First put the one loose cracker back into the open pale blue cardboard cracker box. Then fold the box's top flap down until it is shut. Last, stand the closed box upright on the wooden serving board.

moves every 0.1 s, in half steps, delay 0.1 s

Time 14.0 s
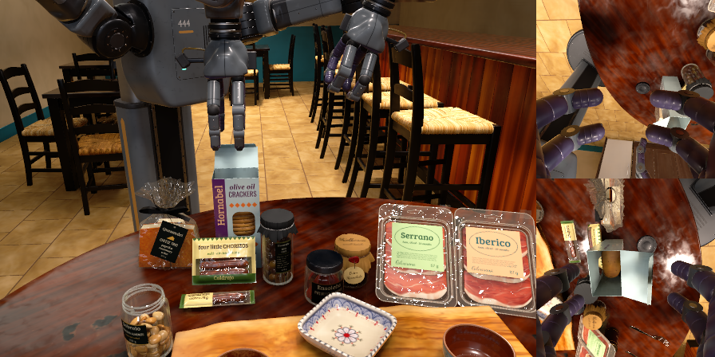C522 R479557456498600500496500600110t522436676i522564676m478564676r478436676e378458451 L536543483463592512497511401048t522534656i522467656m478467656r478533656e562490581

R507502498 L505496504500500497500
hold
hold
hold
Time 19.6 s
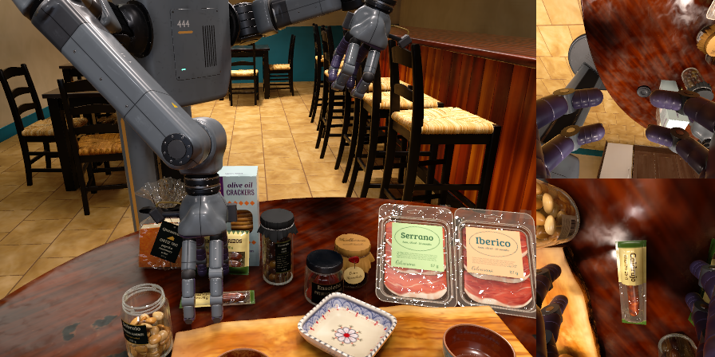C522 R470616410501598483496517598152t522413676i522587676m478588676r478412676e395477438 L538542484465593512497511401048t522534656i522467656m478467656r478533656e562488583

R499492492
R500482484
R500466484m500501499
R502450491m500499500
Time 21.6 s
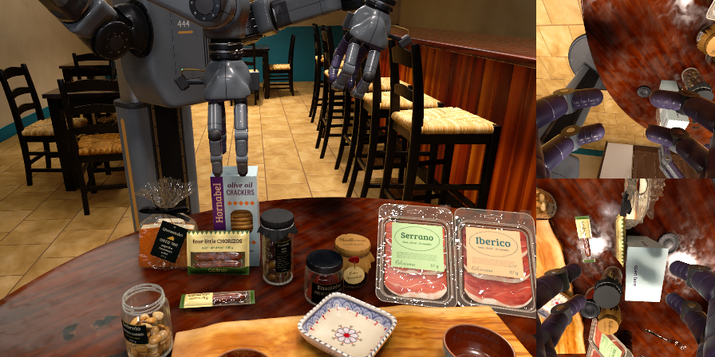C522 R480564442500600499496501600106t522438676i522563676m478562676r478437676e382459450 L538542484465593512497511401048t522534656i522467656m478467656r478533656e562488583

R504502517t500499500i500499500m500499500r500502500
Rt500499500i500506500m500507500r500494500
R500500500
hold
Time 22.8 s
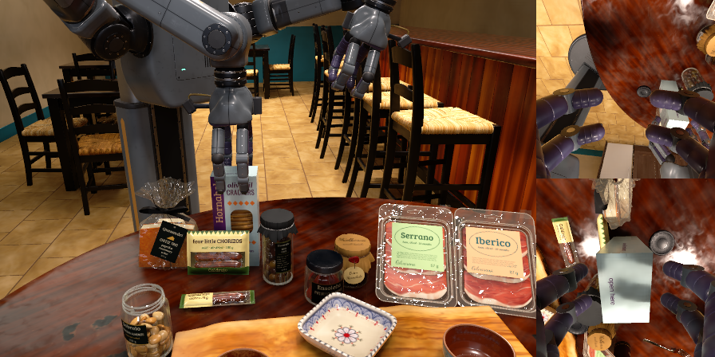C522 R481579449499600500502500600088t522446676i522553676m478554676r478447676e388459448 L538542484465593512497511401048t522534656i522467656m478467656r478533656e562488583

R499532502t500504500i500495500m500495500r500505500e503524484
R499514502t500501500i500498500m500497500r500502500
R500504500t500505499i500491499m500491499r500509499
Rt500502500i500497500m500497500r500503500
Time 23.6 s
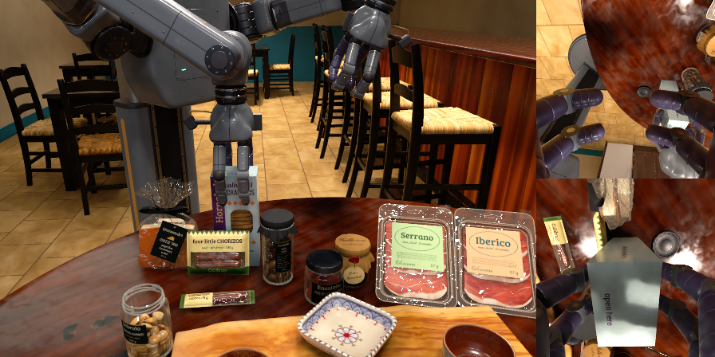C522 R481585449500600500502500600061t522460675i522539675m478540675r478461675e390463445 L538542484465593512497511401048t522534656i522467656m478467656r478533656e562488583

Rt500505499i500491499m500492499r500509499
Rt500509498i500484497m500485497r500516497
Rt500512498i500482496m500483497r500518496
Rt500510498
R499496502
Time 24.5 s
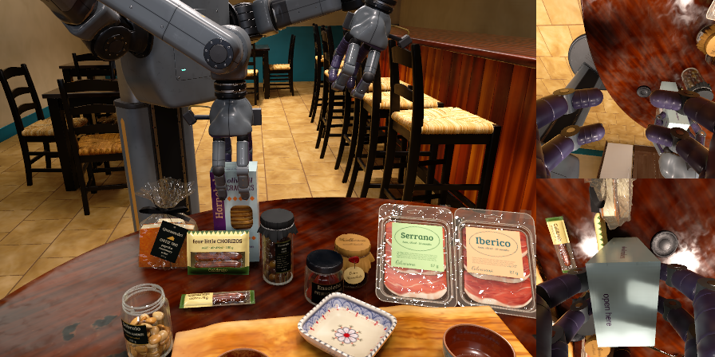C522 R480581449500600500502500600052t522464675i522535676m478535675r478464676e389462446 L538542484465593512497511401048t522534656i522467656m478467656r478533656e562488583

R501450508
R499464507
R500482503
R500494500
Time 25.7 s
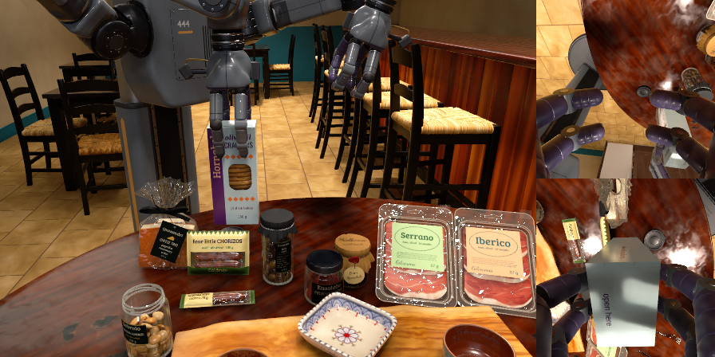C522 R480559451500600500502500600052t522464675i522535676m478535675r478464676e381458450 L538542484465593512497511401048t522534656i522467656m478467656r478533656e562488583

R504418456
R508446424
R509476402
R510498392
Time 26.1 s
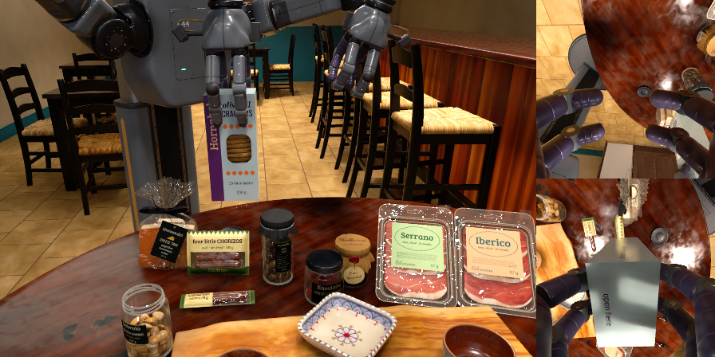C522 R481544442500600500502500600052t522464675i522535676m478535675r478464676e377457452 L537542485465593512497511401048t522534656i522467656m478467656r478533656e562488583

R510510392
R509518396
R508530400
R509542402e534528474
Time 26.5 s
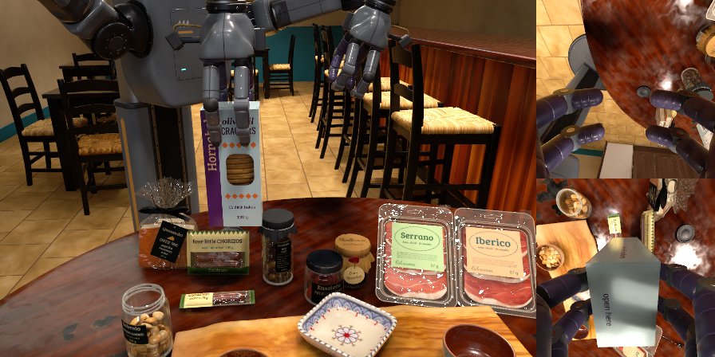C522 R483545418500600501502499600052t522464675i522535676m478535675r478464676e384460449 L538542484465593512497511401048t522534656i522467656m478467656r478533656e562488583

R508550403
R509554404
R509554407
R507556413
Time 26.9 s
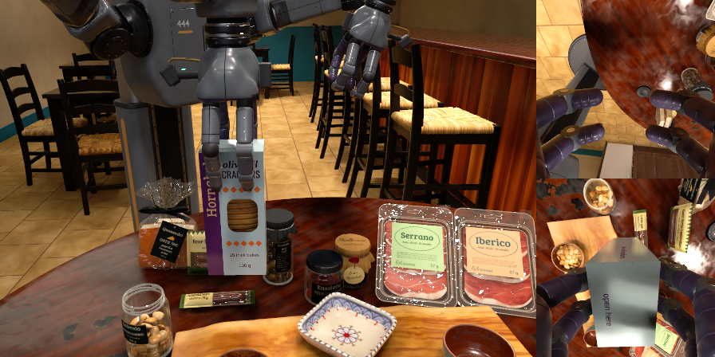C522 R485557395499600501502499600052t522464675i522535676m478535675r478464676e393466443 L538542484465593512497511401048t522534656i522467656m478467656r478533656e562488583

R505558430
R504560450
R504558469
R503554479
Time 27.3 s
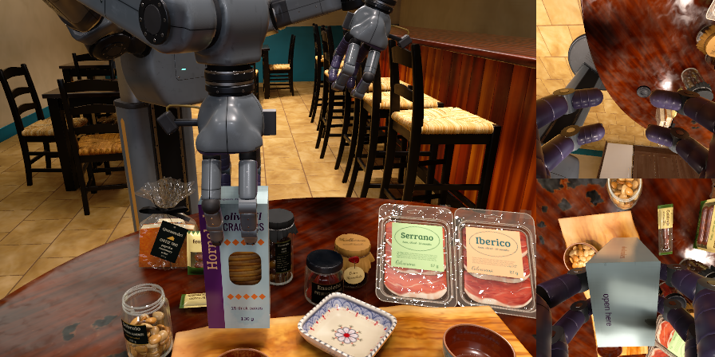C522 R486570381499600501502499600052t522464675i522535676m478535675r478464676e402474439 L538542484465593512497511401048t522534656i522467656m478467656r478533656e562488583

R501542490
R501530496
R500522500
R499518502
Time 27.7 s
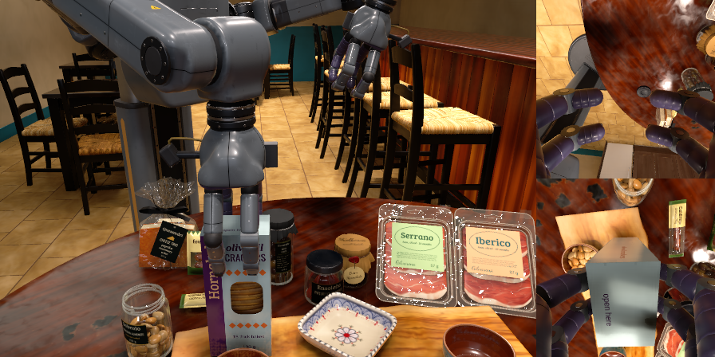C522 R487578379500600500502500600052t522464675i522535676m478535675r478464676e405478437 L538542484465593512497511401048t522534656i522467656m478467656r478533656e562488583

R499510502
hold
R500506500
hold
Rt500507498i500488497m500489497r500513497
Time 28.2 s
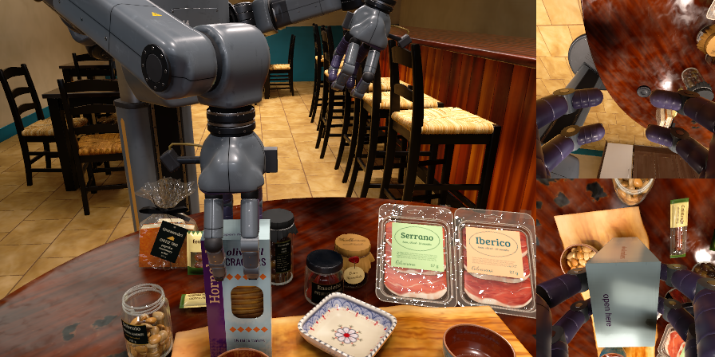C522 R487580379500600500502500600053t522463675i522535675m478535675r478464675e405478437 L537542484465593512497511401048t522534656i522467656m478467656r478533656e562488583

Rt500502499i500496499m500496499r500504499
Rt500499500i500501500m500501500r500499500
Rt500498500i500502500m500502500r500498500
Rt500497500i500503500m500503500r500497500
Rt500496500i500504500m500503500r500496500
Rt500490500i500511500m500511500r500490500
Rt500492501m500510501
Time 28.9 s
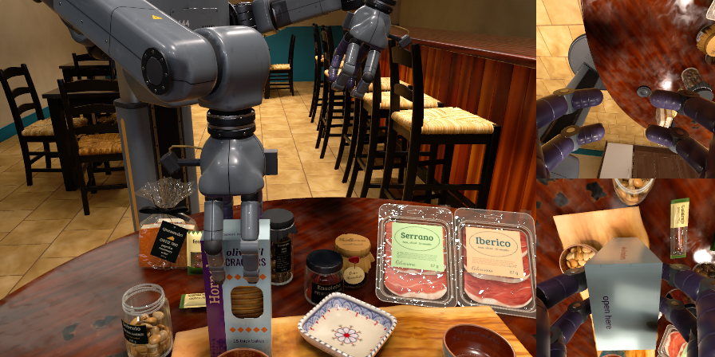C522 R487581379500600500502500600060t522460675i522539675m478539675r478460675e405479437 L538542484465593512497511401048t522534656i522467656m478467656r478533656e562488583

hold
hold
R500498500t500498500i500502500m500502500r500498500
R500490500
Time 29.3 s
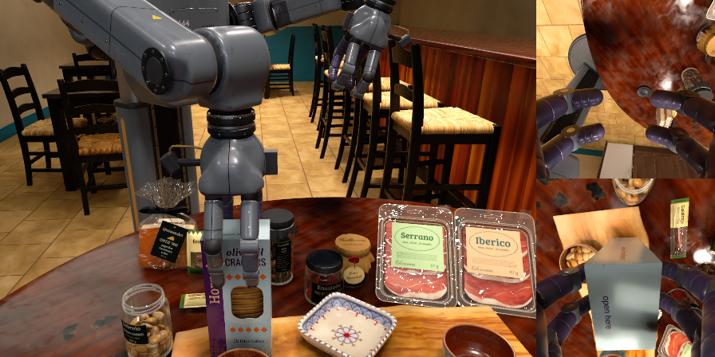C522 R487581379500600500502500600077t522452676i522548675m478548676r478452675e405479437 L538542484465593512497511401048t522534656i522467656m478467656r478533656e562488583

R499476502t500496500i500504501m500504500r500496501
R499458502t500496500i500505500m500504500r500496500
R499440502i500504500m500504500r500496500e488486505
R500424503t500494500i500507500m500507500r500493500
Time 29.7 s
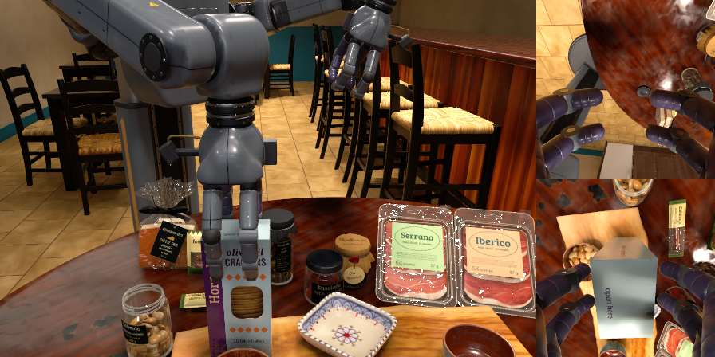C522 R487576379500600500502500600085t522448676i522552676m478551676r478449676e404477437 L538542484465593512497511401048t522534656i522467656m478467656r478533656e562488583

R496416507t500496500i500504500m500504500r500496500
R487418524t500495500i500505500m500505500r500495500
R474428541
R471444549
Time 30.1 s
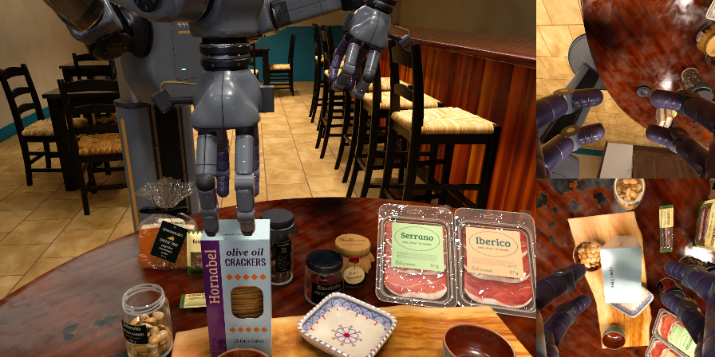C522 R485559381500600500502500600096t522443676i522557676m478557676r478443676e399471440 L538542484465593512497511401048t522534656i522467656m478467656r478533656e562488583

R472460544
R478476534m500501500r500499500
R486486522
R494494510
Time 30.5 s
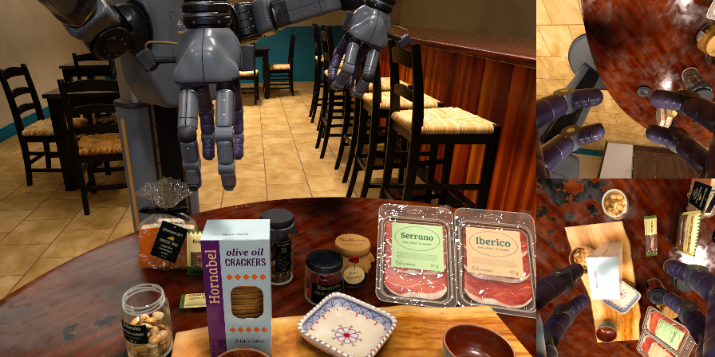C522 R480549389501600499502501600099t522441676i522559676m478559676r478441676e389465444 L537542484465593512497511401048t522534656i522467656m478467656r478533656e562488583

hold
hold
hold
hold
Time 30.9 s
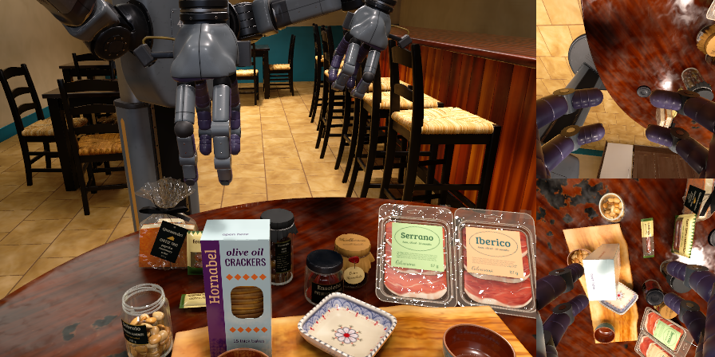C522 R479548391500600500502500600099t522441676i522559676m478559676r478441676e388465444 L538542484465593512497511401048t522534656i522467656m478467656r478533656e562488583

hold
hold
hold
hold
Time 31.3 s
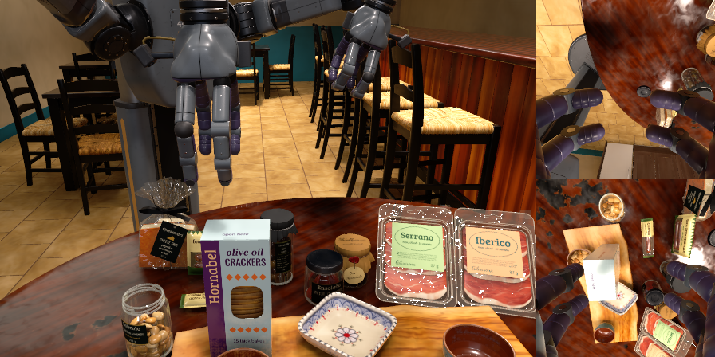C522 R479548391500600500502500600099t522441676i522559676m478559676r478441676e388465444 L538542484465593512497511401048t522534656i522467656m478467656r478533656e562488583

hold
hold
hold
hold
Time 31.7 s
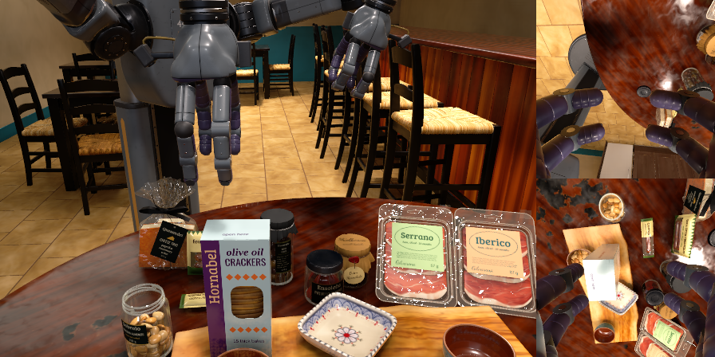C522 R479548391500600500502500600099t522441676i522559676m478559676r478441676e388465444 L538542484465593512497511401048t522534656i522467656m478467656r478533656e562488583

done
